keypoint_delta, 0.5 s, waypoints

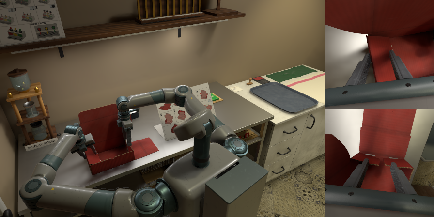R -240 923 1145, -1 100 0, 46 1 -89, 60. L -451 945 1057, 4 91 41, 90 -20 38, 52. Base. Camera 1871, -1 52 85, 100 3 0

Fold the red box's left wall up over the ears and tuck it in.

R501521499500500503505499496 L525562488366441559449412590 B500500500
